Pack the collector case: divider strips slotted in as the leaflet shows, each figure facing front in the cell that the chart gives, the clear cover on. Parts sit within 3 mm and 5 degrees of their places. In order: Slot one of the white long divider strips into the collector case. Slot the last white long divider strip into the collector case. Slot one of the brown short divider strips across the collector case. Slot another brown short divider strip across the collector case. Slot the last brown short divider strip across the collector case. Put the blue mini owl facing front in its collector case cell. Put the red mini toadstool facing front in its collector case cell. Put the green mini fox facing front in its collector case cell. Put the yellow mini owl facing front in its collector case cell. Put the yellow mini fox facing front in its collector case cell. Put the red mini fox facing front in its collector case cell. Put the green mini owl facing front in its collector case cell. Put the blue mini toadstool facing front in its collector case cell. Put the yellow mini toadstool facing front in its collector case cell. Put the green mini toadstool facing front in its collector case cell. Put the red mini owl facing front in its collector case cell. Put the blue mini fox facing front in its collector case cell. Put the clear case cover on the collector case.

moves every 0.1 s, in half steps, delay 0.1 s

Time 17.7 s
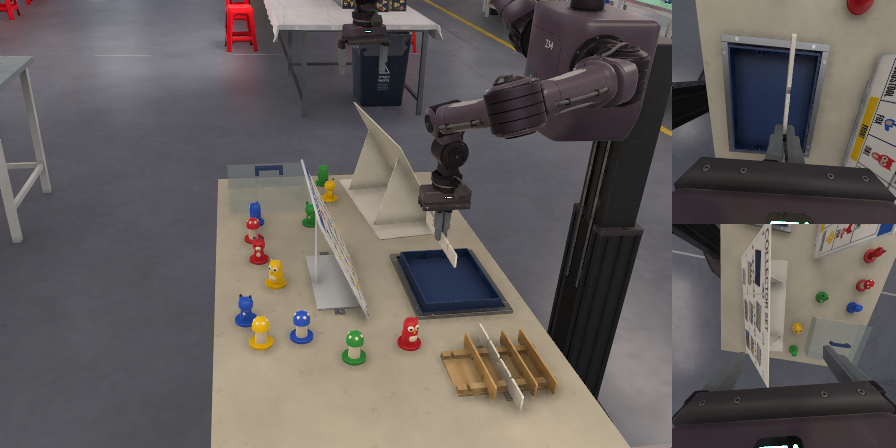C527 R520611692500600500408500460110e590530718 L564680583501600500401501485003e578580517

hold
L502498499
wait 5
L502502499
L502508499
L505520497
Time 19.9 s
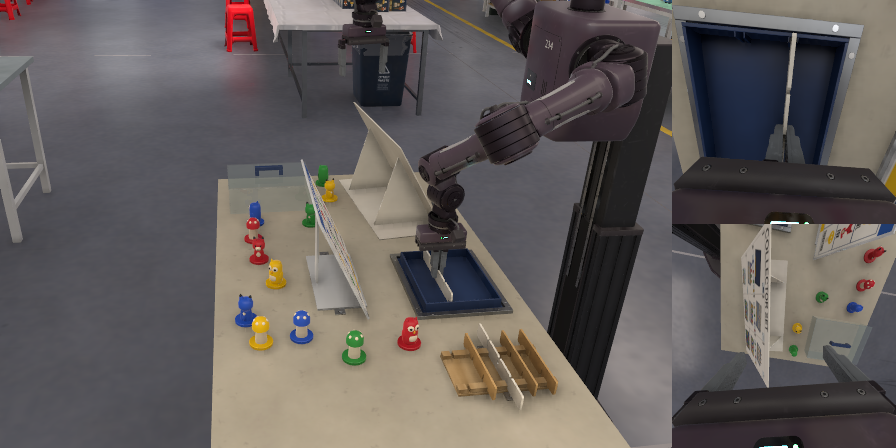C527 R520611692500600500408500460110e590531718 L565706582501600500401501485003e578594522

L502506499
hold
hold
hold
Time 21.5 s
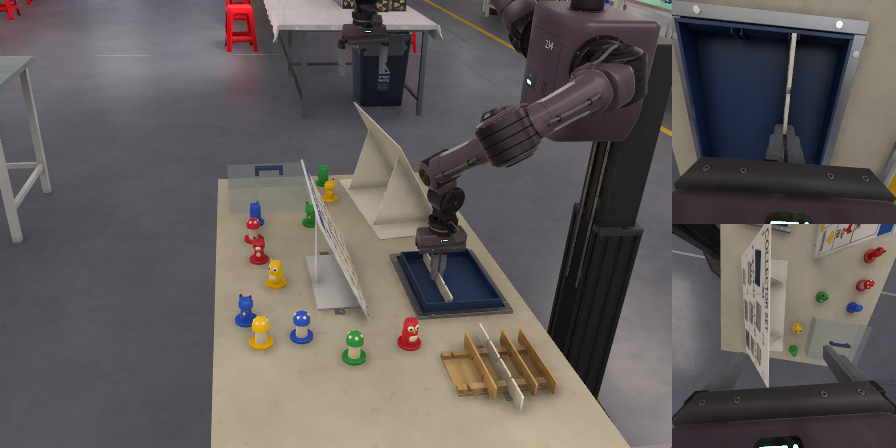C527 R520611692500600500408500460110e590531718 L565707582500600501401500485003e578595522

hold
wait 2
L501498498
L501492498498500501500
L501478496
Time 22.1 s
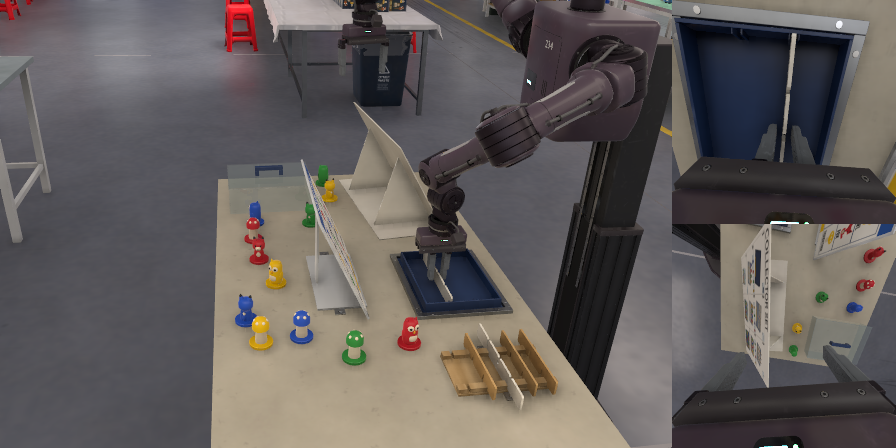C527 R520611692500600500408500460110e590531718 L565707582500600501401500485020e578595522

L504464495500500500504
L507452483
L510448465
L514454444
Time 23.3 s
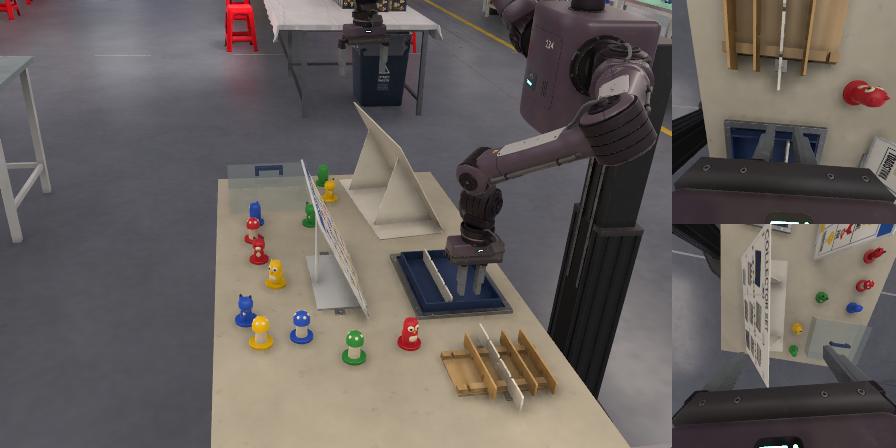C527 R520611691500600500408500460110e590531718 L575690538500600500401500485024e615580490

L530494384
L527492395
L522494413
L515496434
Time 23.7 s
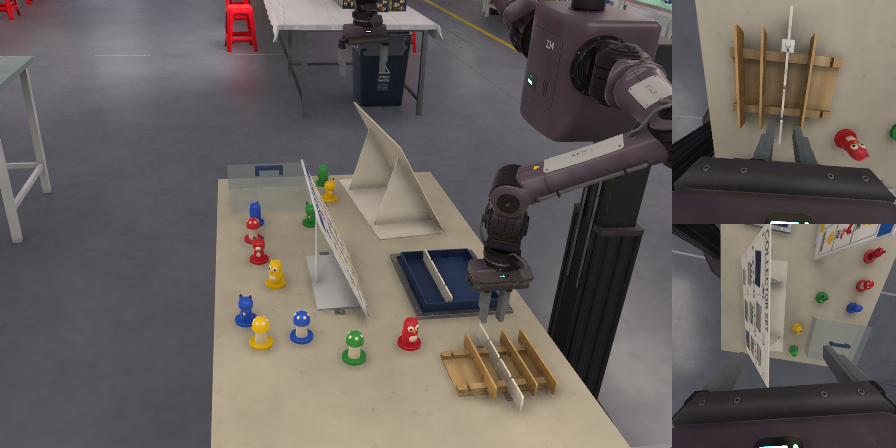C527 R520611691500600500408500460110e590531718 L581689513500600500401500485024e638579486

L511496455498500499500
L506498479
L504498493
hold
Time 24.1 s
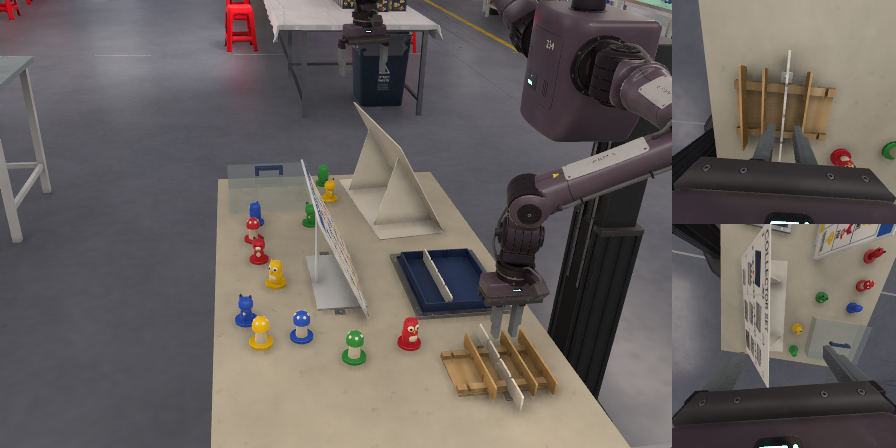C527 R520611691500600500408500460110e590531718 L584689502500600499401500485024e644579486

hold
hold
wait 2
L501498504
hold
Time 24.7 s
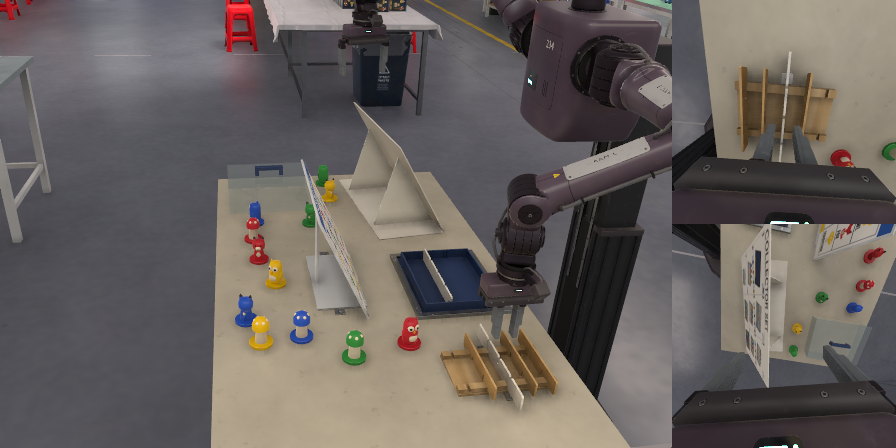C527 R520611691500600500408500460110e590531718 L584689501500600499401500485024e644579486

hold
L501498502
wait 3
L502504501
L502510501
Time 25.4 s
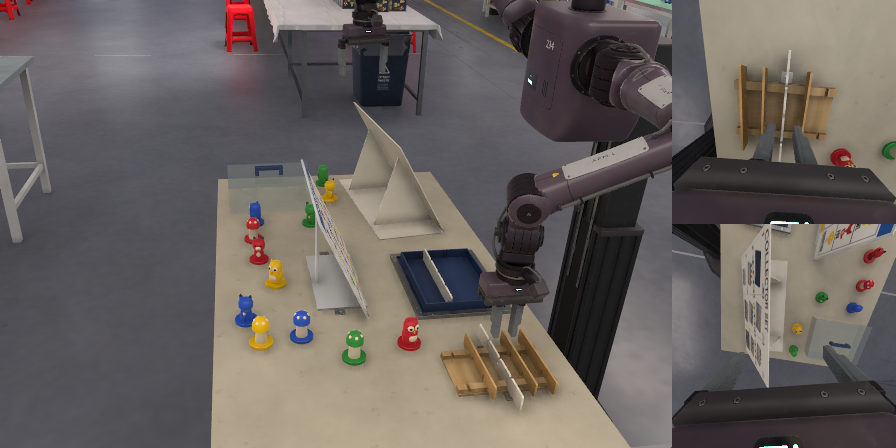C527 R520611691500600500408500460110e590531718 L584689502500600499401500485024e644579486

L502524501
L502540501
L504556501
L502564501502500501476
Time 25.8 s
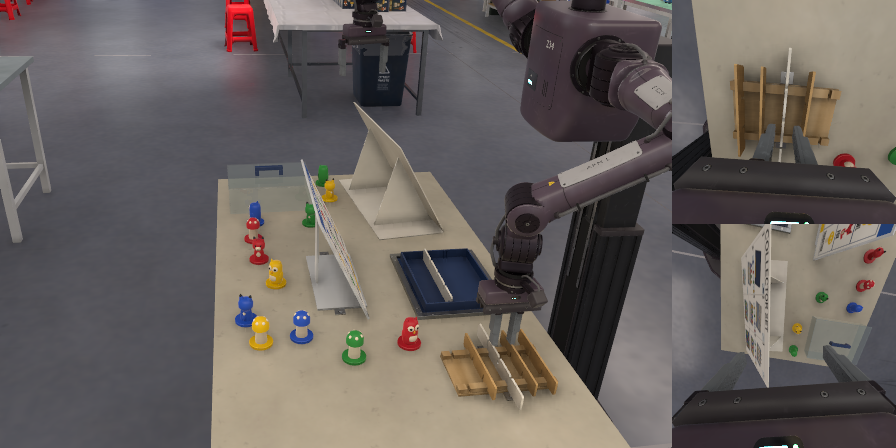C527 R520611691500600500408500460110e590531718 L584694502500600499401500485024e640579486

L502554501
L502540501499500502500e476514503
L501522502e487514502
L503508503
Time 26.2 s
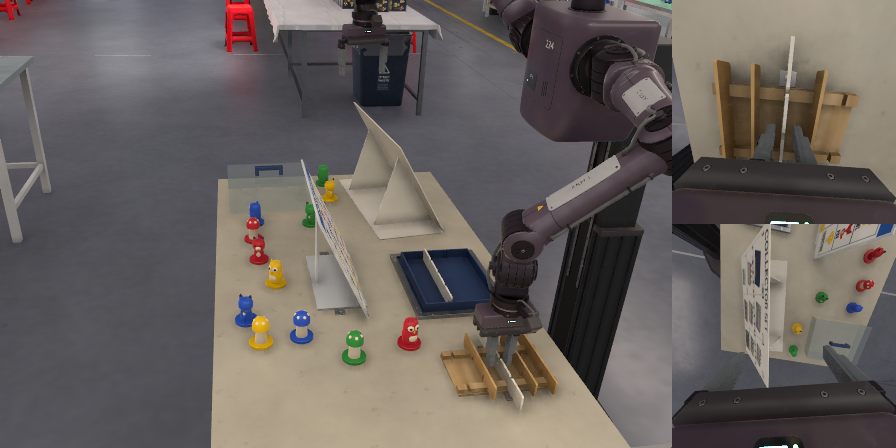C527 R520611691500600500408500460110e590531718 L584707502500600500401500485024e633582486

L502500501
hold
hold
hold
hold
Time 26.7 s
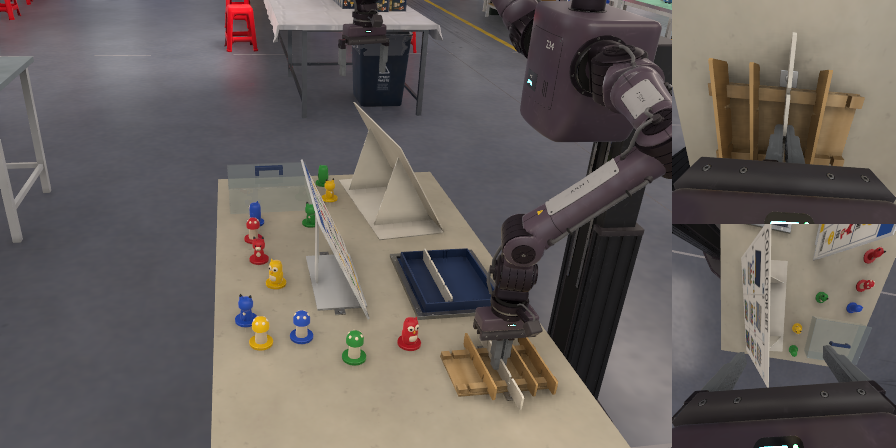C527 R520611691500600500408500460110e590531718 L584708502500600500401500485003e632583486

hold
L502494501
L501488502
L502474507
L502458515
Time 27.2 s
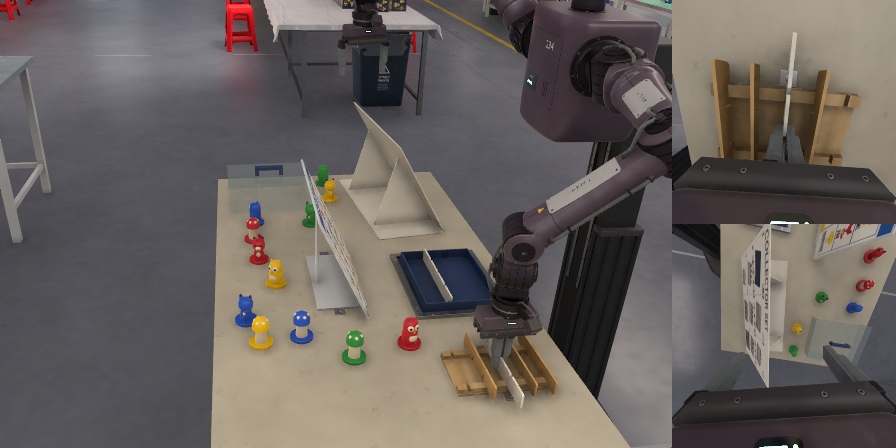C527 R520611691500600500408500460110e590531718 L584706502500600500401500485003e633583486

L501446534
L499440554
L497442580
L495450601
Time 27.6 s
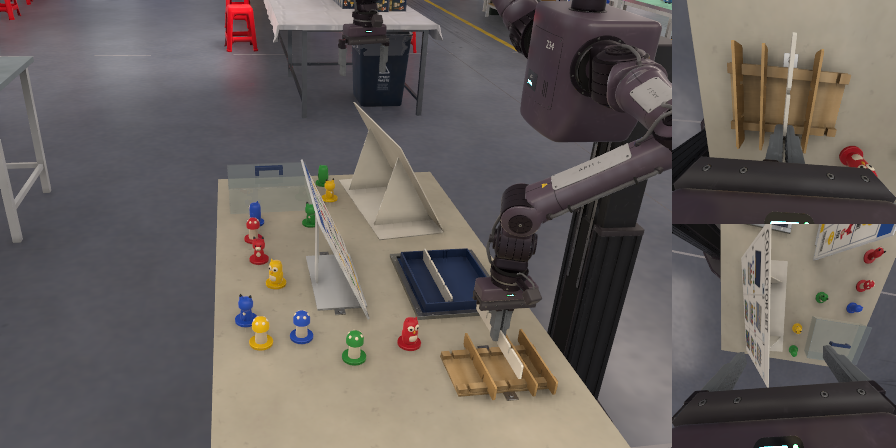C527 R520611691500600500408500460110e590531718 L583694511499600500401499485003e638581486

L495458615
L495460624
L496462628e401508519
L496462626e385502531
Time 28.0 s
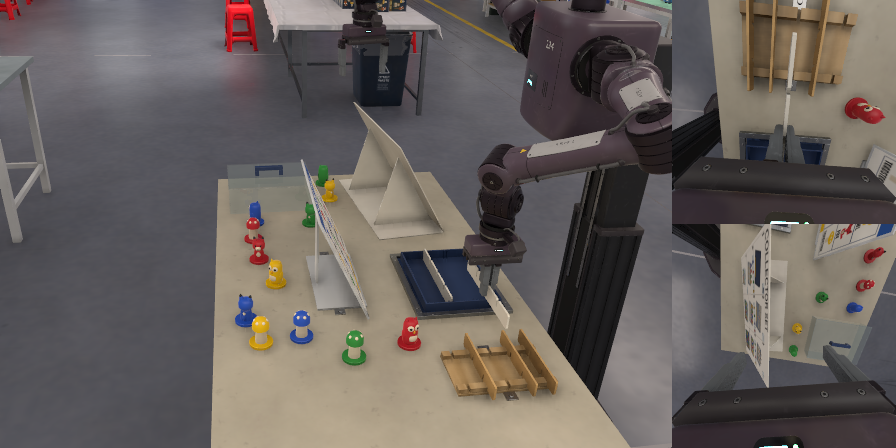C527 R520611691500600500408500460110e590531718 L582685537499600499401499485003e628582487

L494462626
L494464626
L498470620e376496576
L498476612e380472588
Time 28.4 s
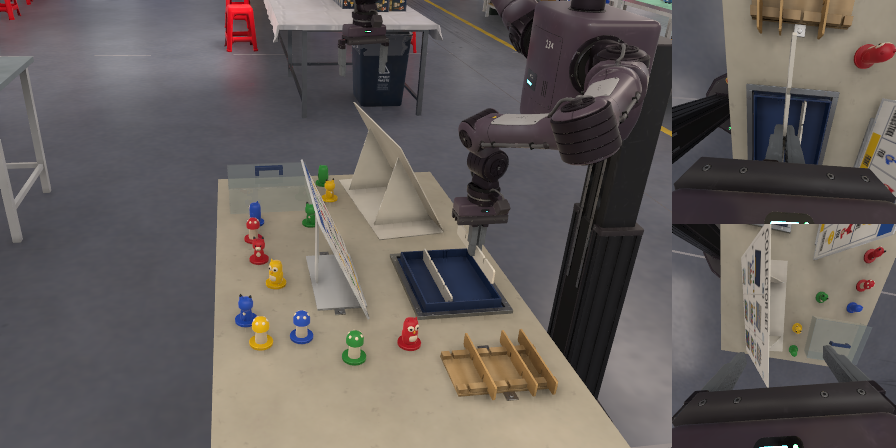C527 R520611691500600500408500460110e590531718 L580677565500600500401500486003e601583496

L497492589e407472581
L497510566e439496565
L501522540e467514540
L503524520e485520523
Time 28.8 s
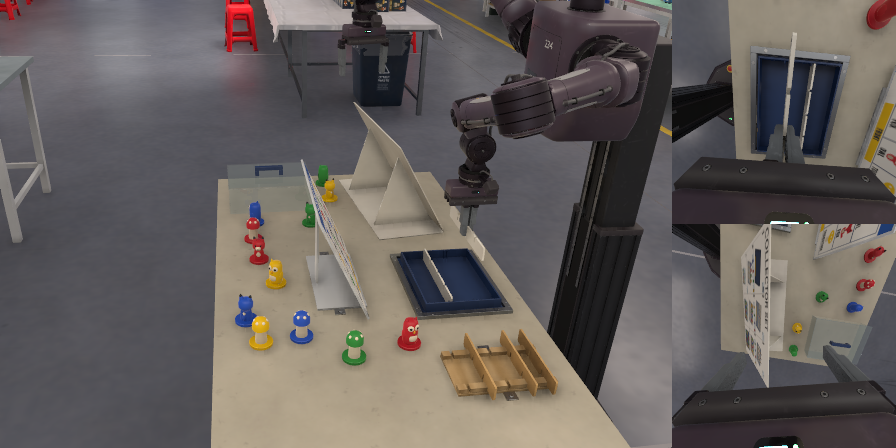C527 R520611692500600500408500460110e590531718 L579677583500600499401500485003e580579514

L503518505e496514507
L502510501e498504501
hold
hold
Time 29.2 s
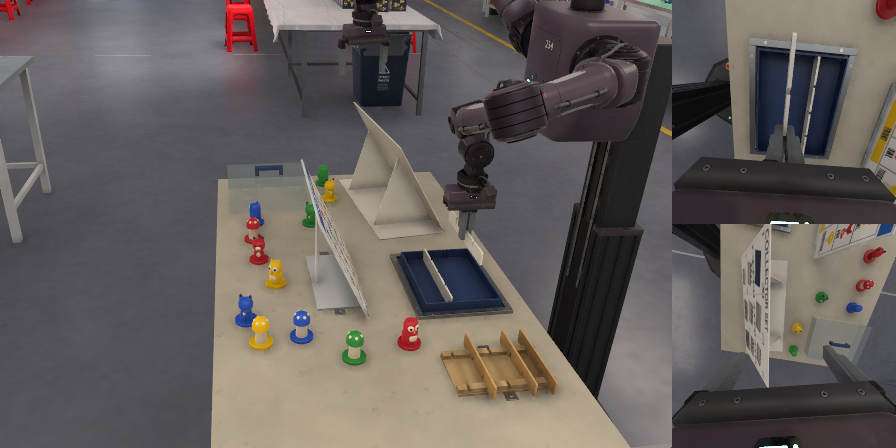C527 R520611692500600500408500460110e590531718 L579681584500600500401500485003e578582517

hold
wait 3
L503500497
L502500494
hold
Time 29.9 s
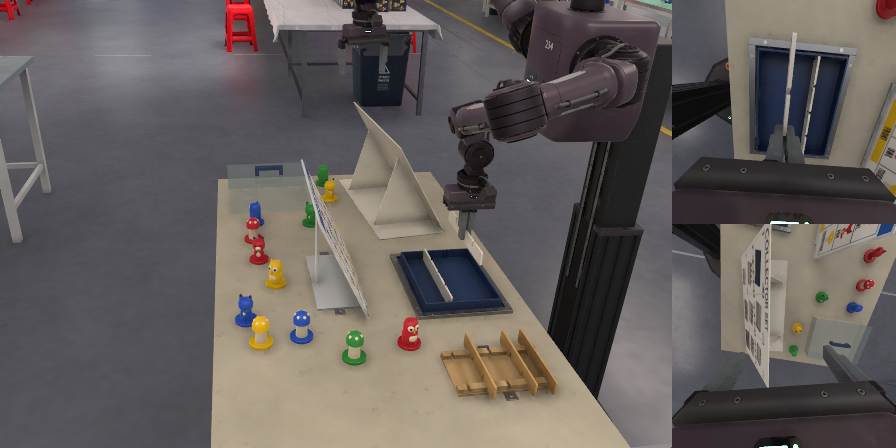C527 R520611692500600500408500460110e590531718 L579680584500600500401500485003e578582517

hold
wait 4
L504502499
L504508499
L504520499
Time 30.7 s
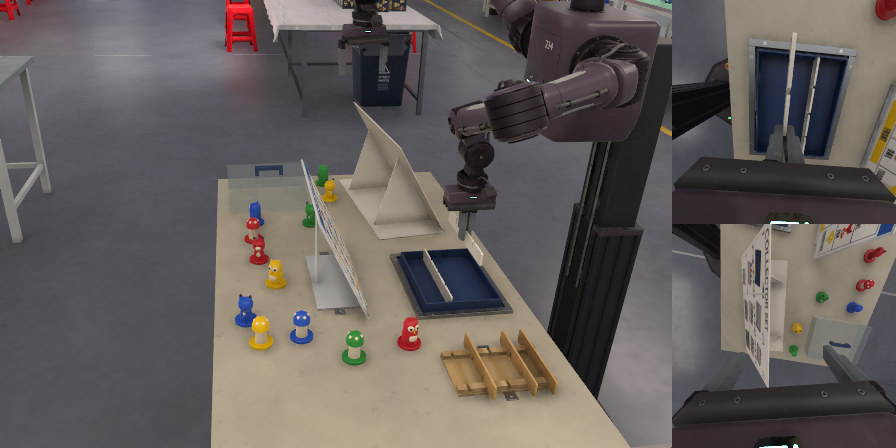C527 R520611692500600500408500460110e590531718 L579681584500600500401500485003e579582517

L504534499501500498500
L502550499
L502560501
L502560501
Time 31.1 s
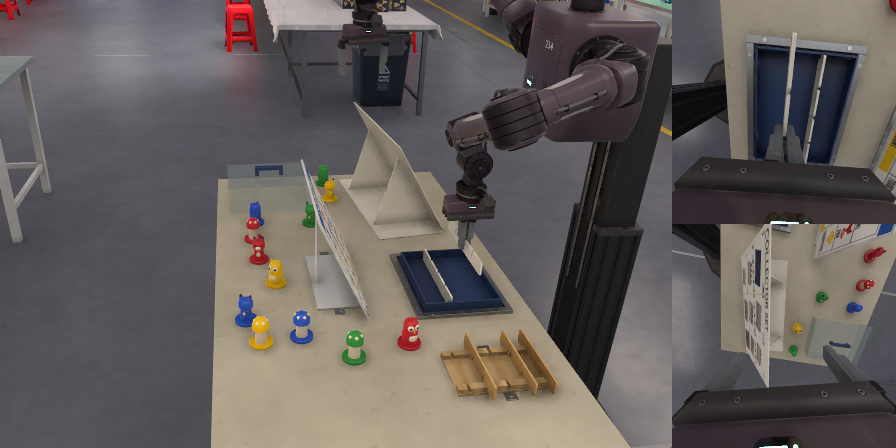C527 R520611692500600500408500460110e590531718 L579688584501600500401501485003e578587518

L502554499
L501544498e500520508
L502536499e500516508
L502530499e500514506
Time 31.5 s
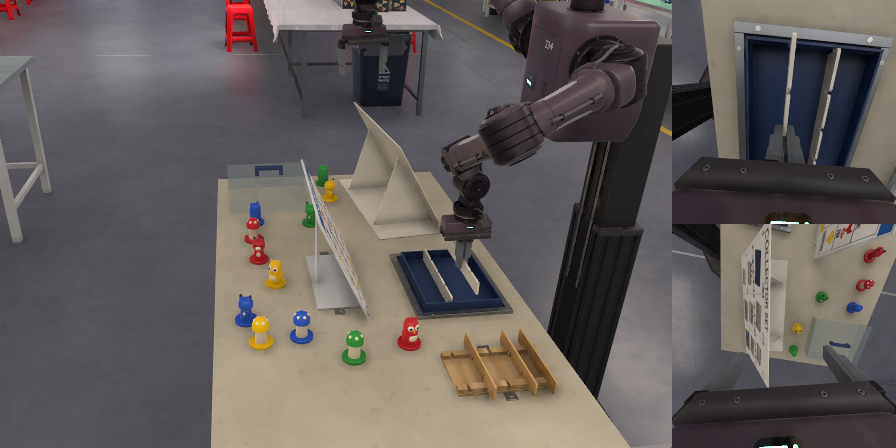C527 R520611692500600500408500460110e590531718 L579701584501600500401501485003e579594520

L502528499
L502524499
L502518499
L502510499
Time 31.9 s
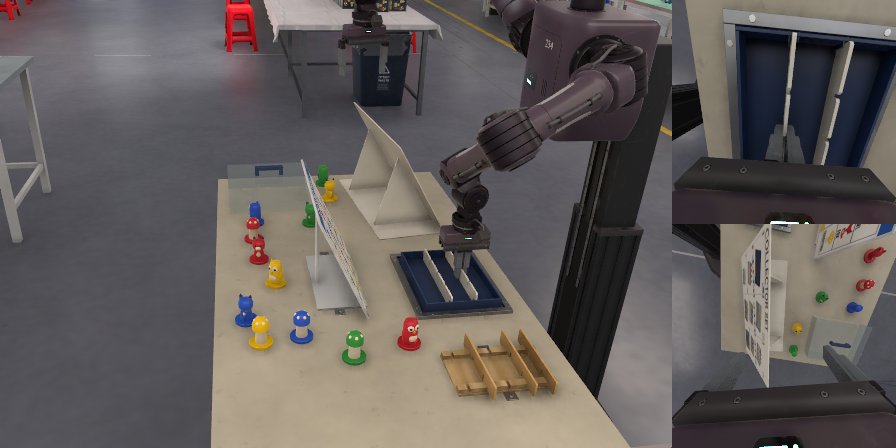C527 R520611692500600500408500460110e590531718 L579707584501600500401501485003e579597522

L502504501
hold
hold
L501500498
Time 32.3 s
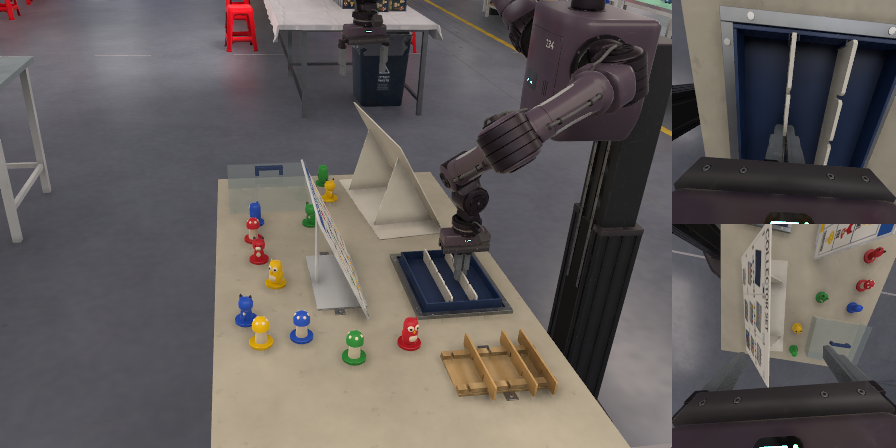C527 R520611692500600500408500460110e590530718 L579708584500600500401500485003e579598522

hold
hold
hold
hold
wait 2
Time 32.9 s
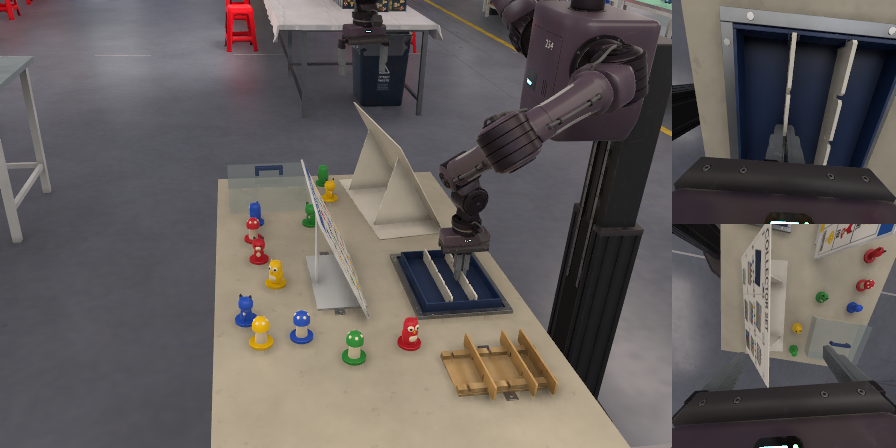C527 R520611692500600500408500460110e590530718 L579708584501600500401501485003e579598522

hold
hold
L502500499500500500517
hold
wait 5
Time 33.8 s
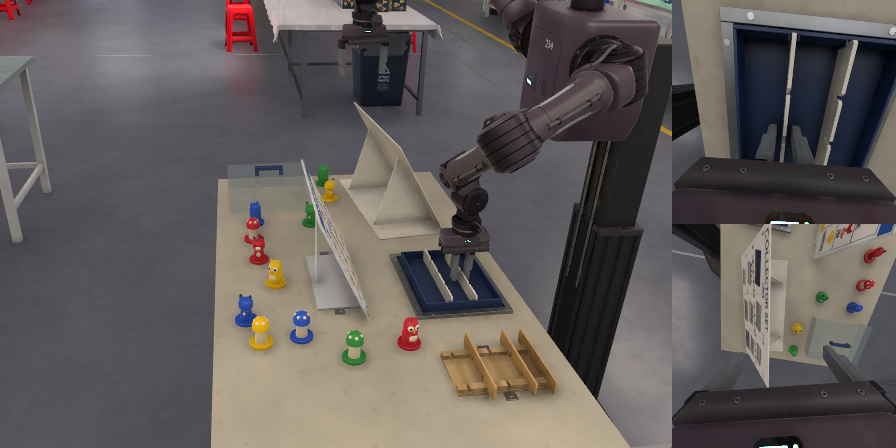C527 R520611692500600500408500460110e590530718 L579708584501600500401501485020e579598522

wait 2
L502498501
L502490501
L501474498
L501460490501500502504
L500450477
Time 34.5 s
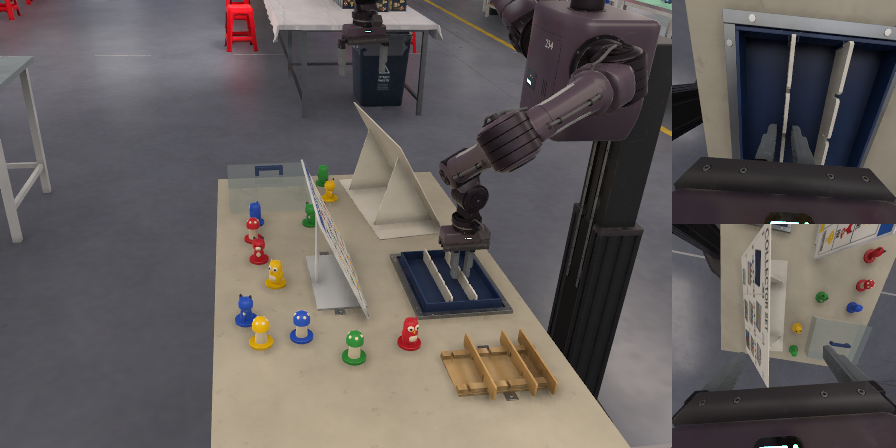C527 R520611692500600500408500460110e590530718 L579706584501600500401501485020e579597521

L499448460500500500500
L498456437
L496468413e556458429
L496480394e575460422
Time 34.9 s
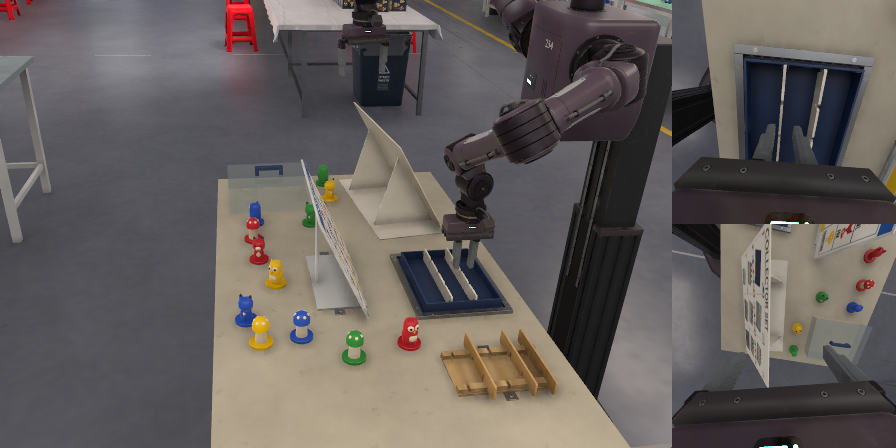C527 R520611692500600500408500460110e590530718 L578695575500600500401500485024e585589511

L495488382e589464424
L494492379e603484432
L494492377e609492442
L495492376e598486458
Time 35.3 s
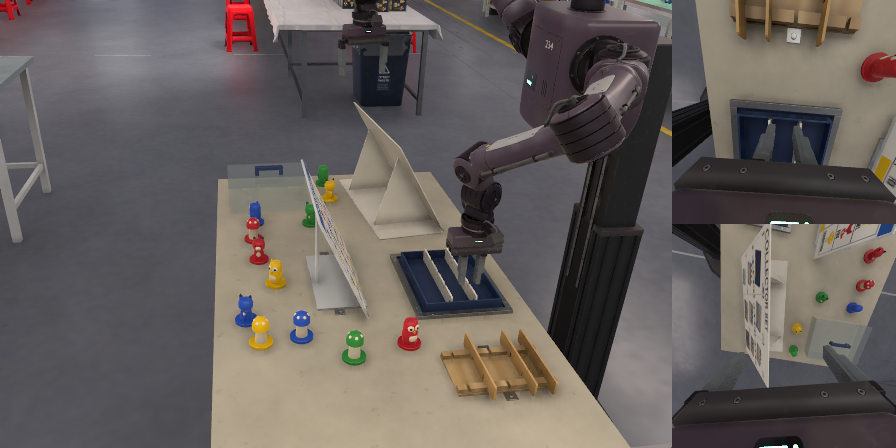C527 R520611691500600500408500460110e590531718 L577692550500600501401500485024e605582494

L492492377
L492492379
L493492383
L496492394
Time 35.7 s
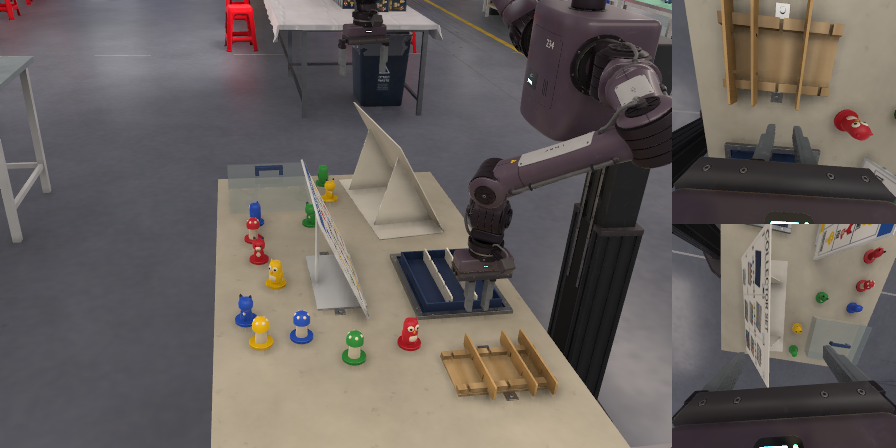C527 R520611691500600500408500460110e590530718 L575690523500600501401500485024e626579487

L496494413
L495494438
L497496460
L500496479
